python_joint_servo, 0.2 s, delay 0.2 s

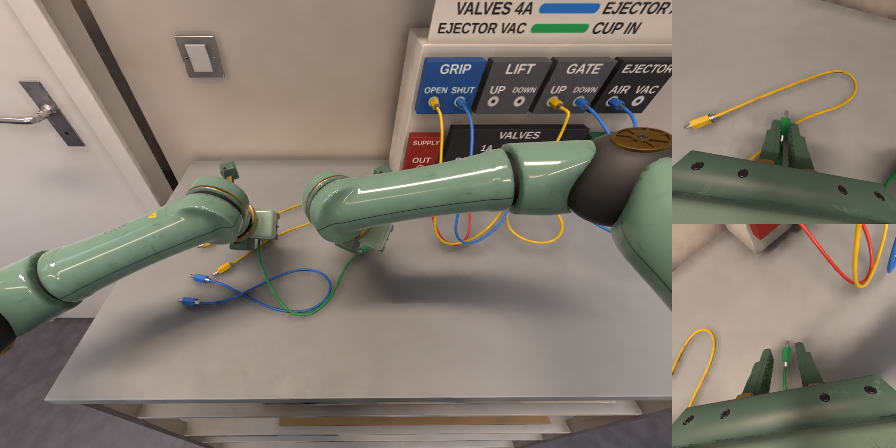R joints 101 12 -105 98 94 -112 157, 551 -61 876, 50 -29 -82, -50 -87 0, 31. L joints 66 38 -65 113 65 -102 94, 572 156 864, 58 -2 -81, -4 -100 0, 12. Torso joints 253. Base. Head 0 46. Camera 183 0 1288, 69 0 -72, 0 -100 0
right.servo_j([1.769, 0.203, -1.836, 1.712, 1.635, -1.962, 2.745])
right.gripper.move(0.031)
left.servo_j([1.156, 0.656, -1.138, 1.966, 1.142, -1.788, 1.640])
left.gripper.move(0.012)
torso.move(0.253)
base.move(0.000, 0.000, 0.000)
head.move(0.000, 0.803)

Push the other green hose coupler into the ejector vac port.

right.servo_j([1.729, 0.167, -1.890, 1.693, 1.563, -1.969, 2.803])
left.servo_j([1.157, 0.656, -1.138, 1.967, 1.143, -1.790, 1.641])
left.gripper.move(0.000)
head.move(0.000, 0.801)
